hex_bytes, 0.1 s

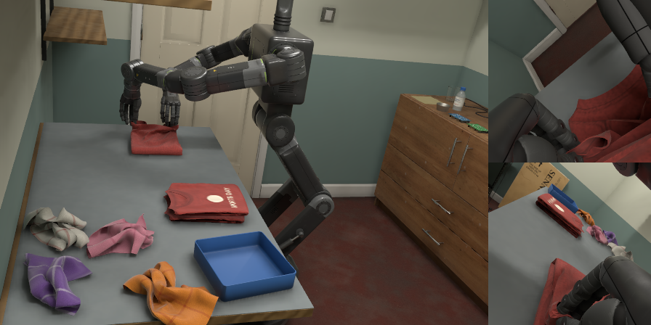R -188 723 1960, 8 93 -36, 19 -37 -91, 0, tips 15 40 124, 21 53 126, 5 49 126, -13 47 122, -28 49 109. L -341 723 1925, 8 94 -34, 23 -35 -91, 0, tips 15 -41 125, 21 -53 126, 4 -51 126, -13 -47 121, -28 -49 109. Base. Camera 784, 5 40 92, 99 -13 0

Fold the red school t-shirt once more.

7FB7E28117D97F17FAFFF8008008008008008008008008008008008008008008008087DB811800800800FFF800800800800800800800800800800800800800800800800800800
